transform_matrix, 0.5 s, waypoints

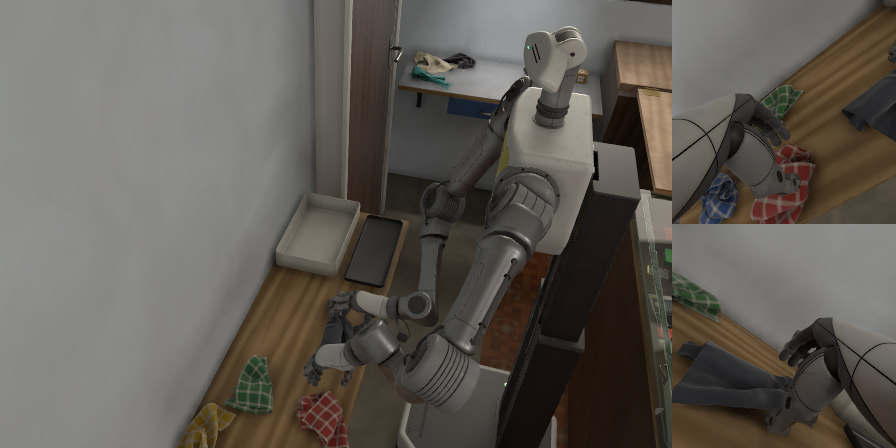R 461 156 41, 58 0 -81, 81 0 58, 70, tips 11 4 133, 25 90 135, 7 91 135, -11 91 132. L 427 388 103, 0 0 -100, -100 0 0, 49, tips 13 -18 134, 24 -84 135, 7 -83 135, -12 -84 131. Base. Camera 178 1222 1371, 21 -72 -66, -96 -29 1
right matrix: -0.005 0.812 0.583 0.461 1.000 0.003 0.005 0.156 0.002 0.583 -0.812 0.041; gripper: 0.070; thumb: 0.011 0.004 0.133; index: 0.025 0.090 0.135; middle: 0.007 0.091 0.135; ring: -0.011 0.091 0.132
left matrix: 0.003 -1.000 -0.003 0.427 -1.000 -0.003 0.001 0.388 -0.001 0.003 -1.000 0.103; gripper: 0.049; thumb: 0.013 -0.018 0.134; index: 0.024 -0.084 0.135; middle: 0.007 -0.083 0.135; ring: -0.012 -0.084 0.131
base: 0.000 0.000 0.000

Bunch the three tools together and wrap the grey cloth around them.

right matrix: -0.006 0.821 0.570 0.446 1.000 0.005 0.004 0.154 0.000 0.570 -0.821 0.049; gripper: 0.066; thumb: 0.012 0.010 0.134; index: 0.025 0.091 0.135; ring: -0.011 0.092 0.132
left thumb: 0.014 -0.018 0.134
